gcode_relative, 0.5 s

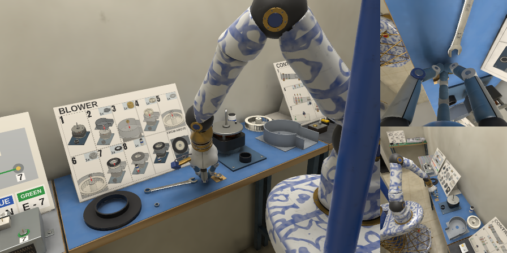R 373 250 842, 31 -14 -94, 87 -36 34, 0, tips 0 -7 147, 7 4 147, -6 4 147. Base. Camera -359 518 1351, 88 -28 -39, -33 -94 -7

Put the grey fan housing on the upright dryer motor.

G91 G1 X8.7 Y-3.2 Z6.0
